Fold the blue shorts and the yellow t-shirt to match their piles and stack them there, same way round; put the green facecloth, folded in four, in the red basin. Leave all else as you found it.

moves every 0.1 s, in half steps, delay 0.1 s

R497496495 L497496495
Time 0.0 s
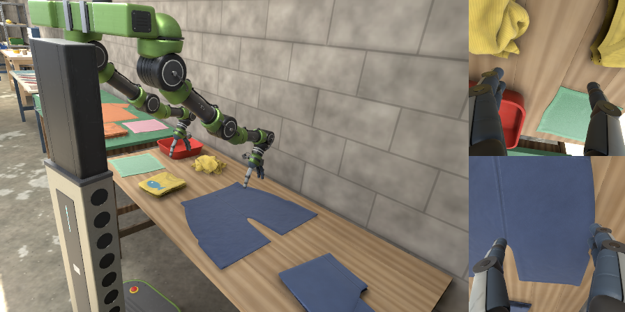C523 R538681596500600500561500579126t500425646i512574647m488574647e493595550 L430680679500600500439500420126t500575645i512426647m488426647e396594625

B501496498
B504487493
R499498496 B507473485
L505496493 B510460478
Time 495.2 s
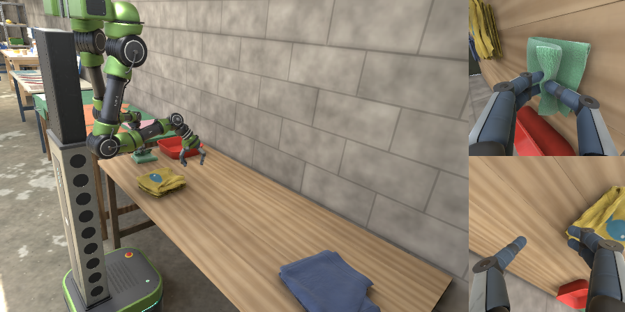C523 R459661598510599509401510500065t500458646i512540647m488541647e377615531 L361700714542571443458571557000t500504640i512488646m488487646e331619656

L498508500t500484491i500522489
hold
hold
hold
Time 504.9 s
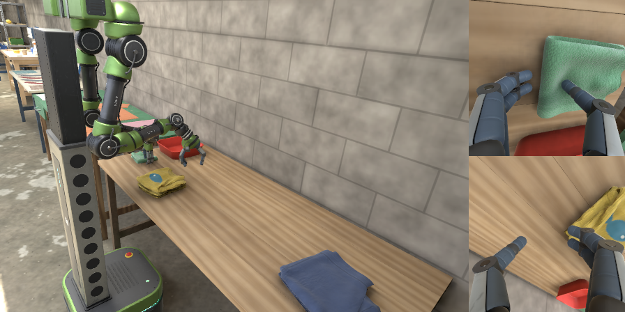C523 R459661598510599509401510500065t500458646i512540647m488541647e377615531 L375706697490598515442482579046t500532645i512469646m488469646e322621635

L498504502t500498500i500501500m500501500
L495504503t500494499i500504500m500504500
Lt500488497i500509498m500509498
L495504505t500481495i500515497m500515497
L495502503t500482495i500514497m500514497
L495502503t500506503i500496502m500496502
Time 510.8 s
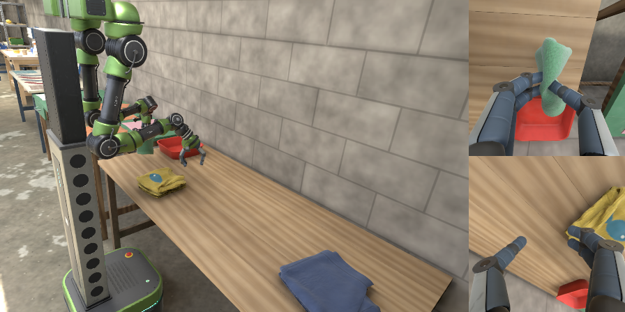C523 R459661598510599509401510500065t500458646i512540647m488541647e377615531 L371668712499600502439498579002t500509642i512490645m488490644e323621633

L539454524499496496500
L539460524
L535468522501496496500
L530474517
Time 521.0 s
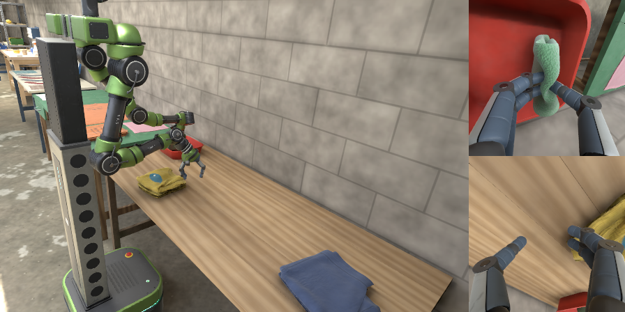C523 R459679598510599509401510500065t500458646i512540647m488541647e377633531 L414684752477591535441458569002t500510642i512490644m488491644e369623669

L520540475
L518540474
L516536478498500498500
L513532482
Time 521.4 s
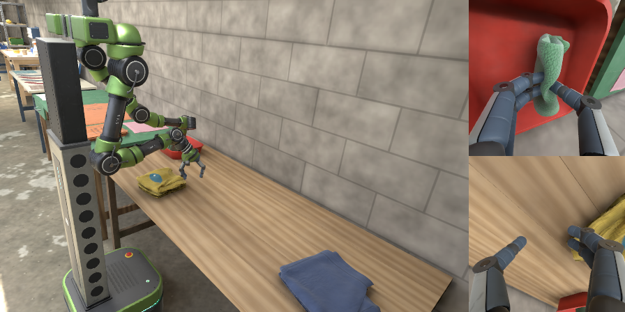C523 R459679598510599509401510500065t500458646i512540647m488541647e377633531 L418690748476590535441458568002t500510642i512490644m488491644e373621669

L508524487
L506518489498500498500
hold
hold
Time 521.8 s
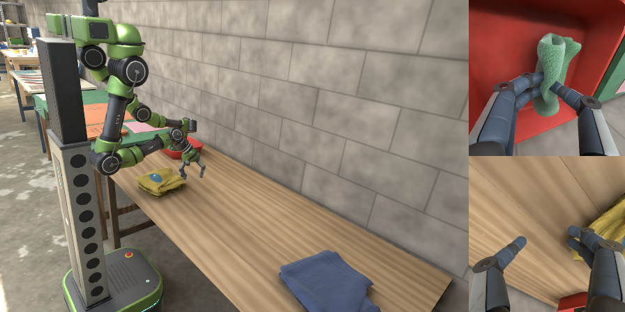C523 R459679598510599509401510500065t500458646i512540647m488541647e377633531 L419694746477591535440459569002t500510642i512490644m488491644e375620670

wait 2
L500502498
L501506496
L503512494
L505516493
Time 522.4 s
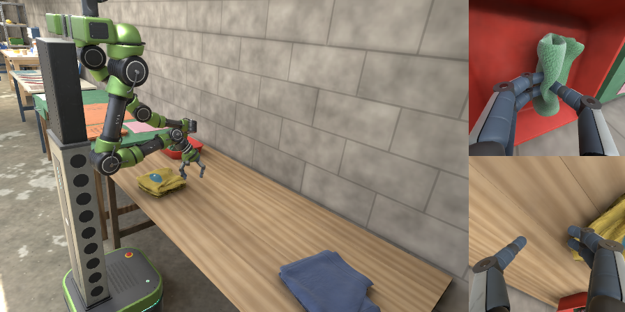C523 R459679598510599509401510500065t500458646i512540647m488541647e377633531 L420695745478591534440460569002t500510642i512490644m488491644e376620670

L505520491
L506522489498500500500
L506522489
L505520491498500498500
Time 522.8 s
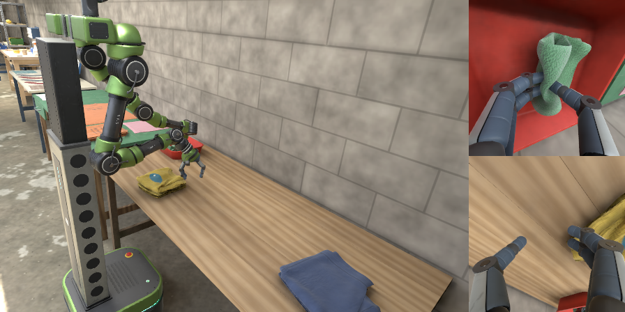C523 R459679598510599509401510500065t500458646i512540647m488541647e377633531 L421698744478591534440459569002t500510642i512490644m488491644e378618671

L505518491
L503514492
L501508494
hold
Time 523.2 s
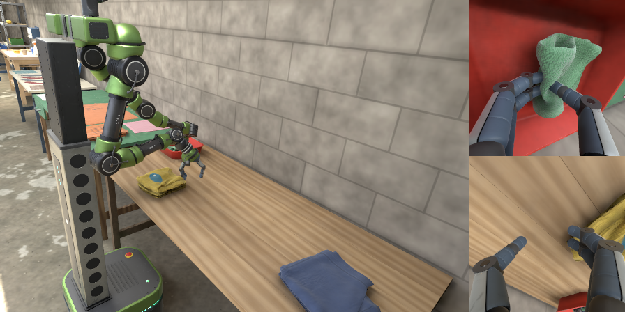C523 R459679598510599509401510500065t500458646i512540647m488541647e377633531 L422701743478592533440460569002t500510642i512490644m488490644e381615672

L498502498
hold
hold
hold
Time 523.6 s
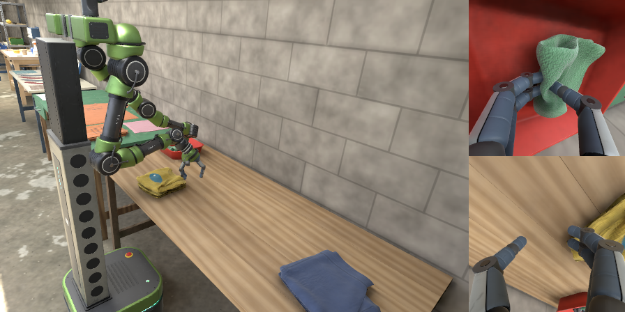C523 R459679598510599509401510500065t500458646i512540647m488541647e377633531 L422702743478592533440461569002t500510642i512490644m488490644e381614672

hold
L498498500498500498500m500516493
L496498499496500497500t500486493i500511496m500511496
L496498499495500495500t500500499i500499500m500499500
L496496499493500493500t500509503i500492502m500492502
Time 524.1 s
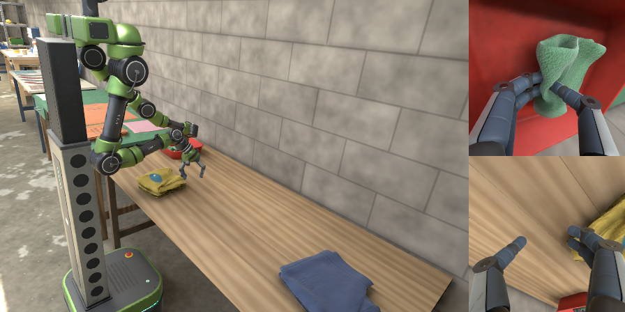C523 R459679598510599509401510500065t500458646i512540647m488541647e377633531 L422702743479592532439462570003t500510642i512490645m488490644e381615672

L496496499489500490500t500514503i500487502m500487502
L498496500487500490500t500512503m500489502
L498496498484500487500t500515502i500490501m500489501
L501494496484500485500t500505500i500496500m500495500
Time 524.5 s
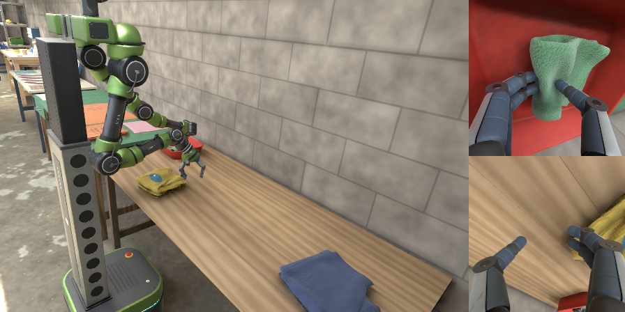C523 R459679598510599509401510500065t500458646i512540647m488541647e377633531 L422702743483595527438469572027t500523645i512478647m488479646e377618671

L501492496482500485500t500505500i500495500m500495500
L501494492482502485500m500497500
L503490492484502485500
L503490492484502487500
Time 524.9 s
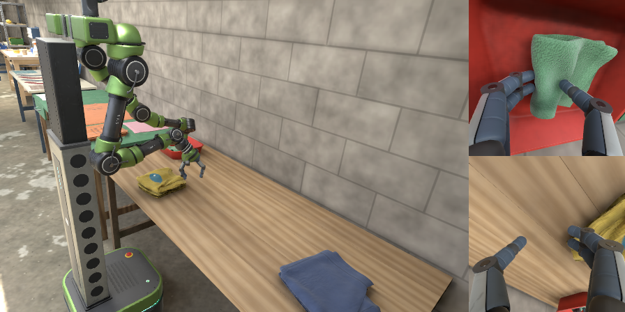C523 R459679598510599509401510500065t500458646i512540647m488541647e377633531 L423701742491598518436480574038t500529646i512473647m488473647e373620671

L503480496488500488500
L500470498489500490500
L498456498493500493500
L494442497495500495500
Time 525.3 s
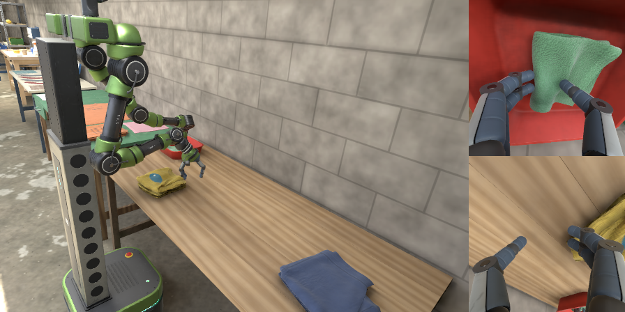C523 R459679598510599509401510500065t500458646i512540647m488541647e377633531 L423698741497599512435489576039t500529646i512472647m488473647e370622670

L494434497495500495500
L492430497495500495500
L488428496495500495500
L486426498495500495500
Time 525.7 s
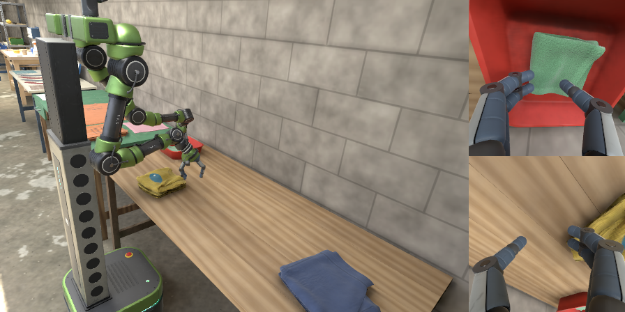C523 R459679598510599509401510500065t500458646i512540647m488541647e377633531 L423689741500600509435493576040t500529646i512472647m488473647e367624669

L480426499495500495500
L476428500495500493500
L474434500
L476442500497500495500
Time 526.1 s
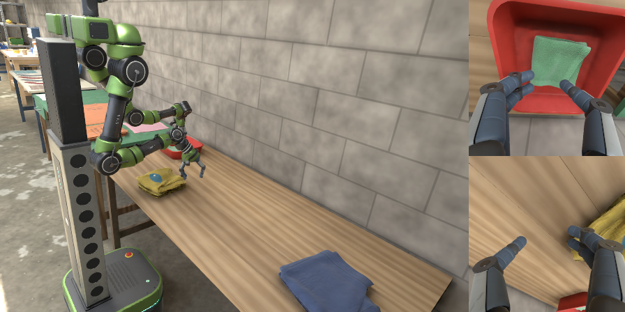C523 R459679598510599509401510500065t500458646i512540647m488541647e377633531 L420678741503600506435497576040t500529646i512472647m488473647e364626668

L480454499497500495500
L484466500
L490478498
hold
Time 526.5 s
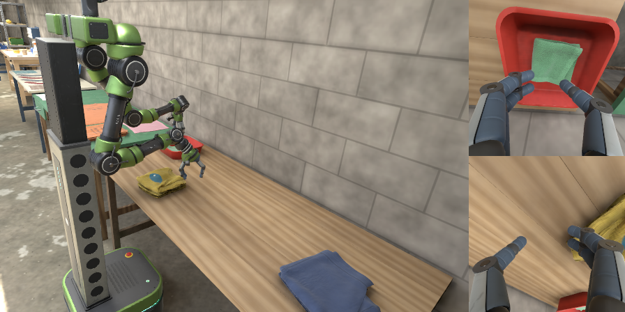C523 R459679598510599509401510500065t500458646i512540647m488541647e377633531 L417671741505600505435500576040t500529646i512472647m488473647e362627668

L496494499
hold
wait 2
R498496500t500498500i500502500m500502500 L495494493t500503500i500497500m500497500
R498492500t500496500i500504500m500504500 L490490486500502498500t500504500i500496500m500496500
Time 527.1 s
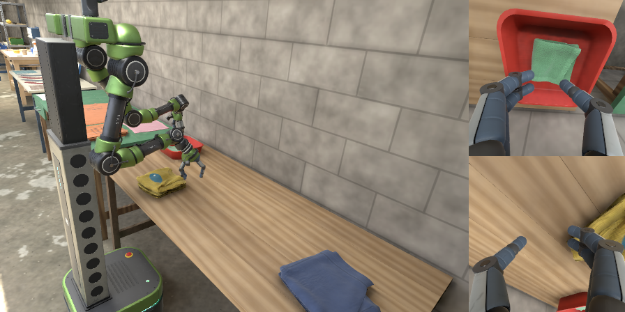C523 R459679598510599509401510500065t500458646i512540647m488541647e377633531 L417670741505600505435500576040t500529646i512472647m488473647e361628668

R498488498 L483484477t500505500i500494500m500494500
R498482498t500496500i500504500m500504500 L479478468501504496500t500503500i500497500m500496500
R499478496t500497500i500503500 L470472457501506494500t500505500i500494500m500494500
R499472496t500496500i500504500m500504500 L465466450503508494500i500496500m500496500
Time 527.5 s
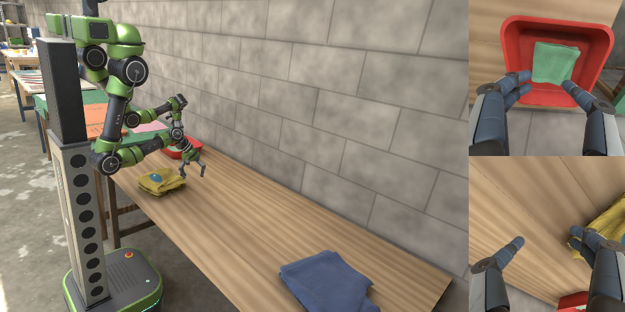C523 R459678598510599509401510500072t500455646i512544647m488544647e377633531 L415668738506600505436500577049t500534646i512467647m488468647e359629666

R497470495 L459466441503508492500t500506500i500494500m500494500
R497470495500500498500t500496500i500504500m500504500 L455468438503510492500t500504500i500497500m500497500
R495470493 L454474434503510492500t500506500i500494500m500494500
R495470491502498498500t500496500i500504500m500504500 L454478434503512494500t500504500i500496500m500496500
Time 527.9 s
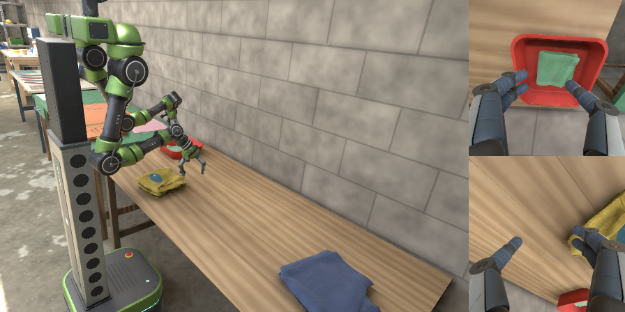C523 R459673597510599509401510500080t500451646i512548647m488548647e377633531 L410663730510599506439501579059t500539646i512462647m488462647e352633659

R495470491502498498500 L454484432503512494500t500506500i500493500m500493500
R495470491t500496500i500504500m500504500 L454488432503514494500t500503500i500496500m500496500
R495472491502500498500 L454490432503516494500t500506500i500493500m500493500
R495472491t500496500i500504500m500504500 L454490432503518494500t500504500i500496500m500496500
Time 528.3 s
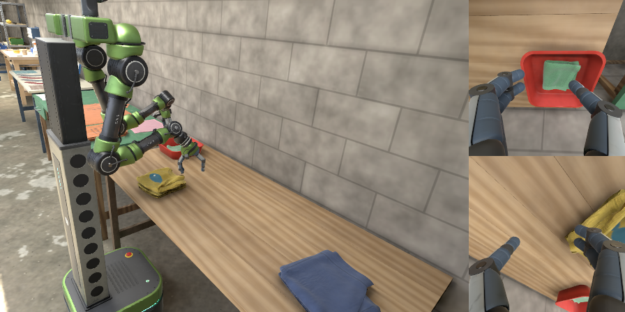C523 R459669596511599510401511500087t500447646i512552647m488552647e376633530 L403661720514599507444502583071t500545646i512456647m488456647e343637651

R494474489503500496500 L454492432505518495500t500507500i500493500m500493500
R492474489t500496500i500504500m500504500 L452492430505520495500t500504500i500496500m500496500
R490474486503500496500 L452494430507520497500t500506500i500494500m500494500
R488474484503500496500t500497500i500504500m500504500 L452494430507522497500
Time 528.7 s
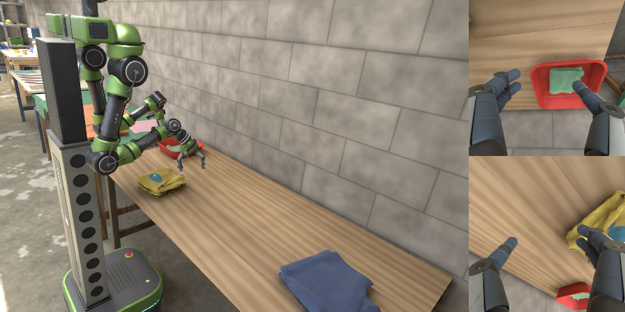C523 R458665595512599511401512500095t500443646i512555647m488556647e375632529 L396659710518598508453501588083t500551646i512450647m488450647e332639641

R487476482503500496500 L452494430507522497500t500506500i500494500m500494500
R487478482503500496500t500496500i500504500m500504500 L454496432507522497500
R487480482503500496500t500497500 L457496437507522497500t500506500i500494500m500494500
R488484484t500496500i500504500m500504500 L464498446507520497500m500495500
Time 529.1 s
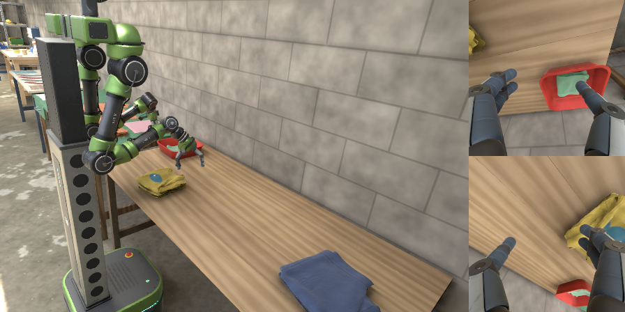C523 R457661592514598512401514500102t500440646i512559647m488559647e372631527 L389659699520597509463499593095t500557646i512444647m488444647e319638632

R490488486 L470498457505516497500t500506500i500494500m500494500
R491492491502500498500 L479500468502512498500
R495494493 L487500482
L493500491
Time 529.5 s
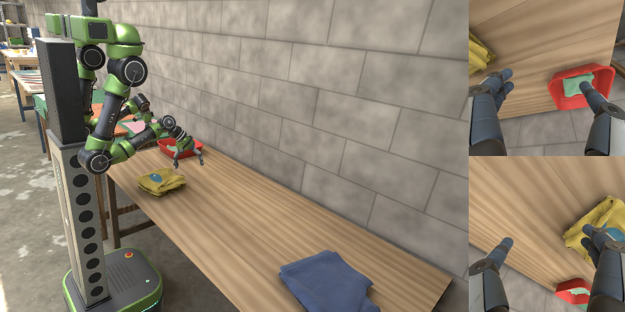C523 R455659590515598513401515500110t500436646i512563647m488563647e369629525 L385658692523597510472496596107t500563646i512438647m488438647e309636626

hold
hold
hold
hold
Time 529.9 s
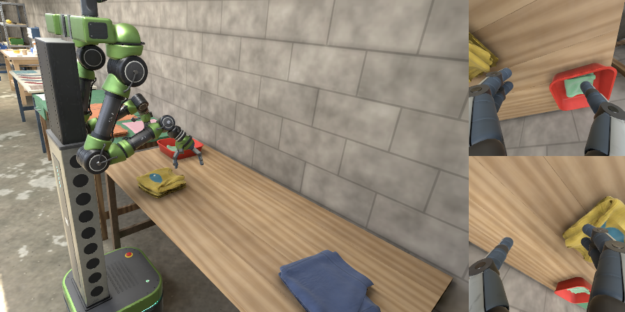C523 R455659590516598514401516500110t500436646i512563647m488563647e369629525 L384658691523597510473496596109t500564646i512438647m488438647e307636626

hold
hold
hold
hold
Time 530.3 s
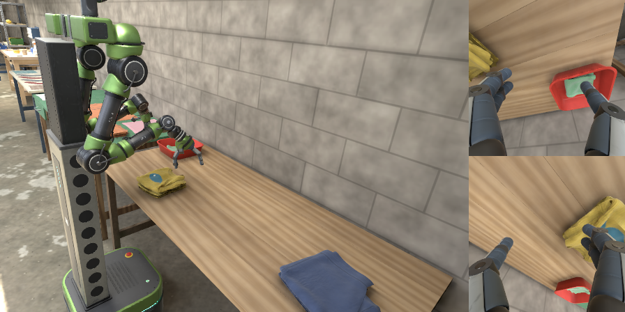C523 R455659590516598514401516500110t500436646i512563647m488563647e368629525 L384658691523597510473496596109t500564646i512438647m488438647e307636626

hold
hold
hold
hold
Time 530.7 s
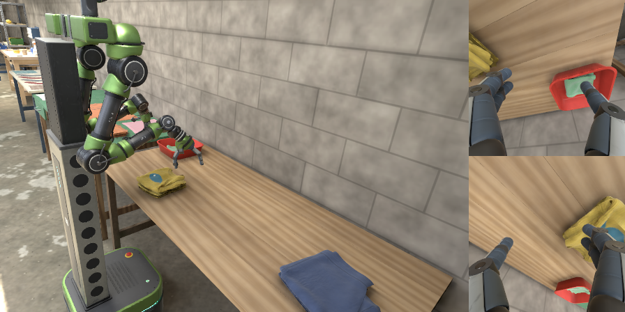C523 R455659590516598514401516500110t500436646i512563647m488563647e368629525 L384658691523597510473496596109t500564646i512438647m488438647e307636626

done
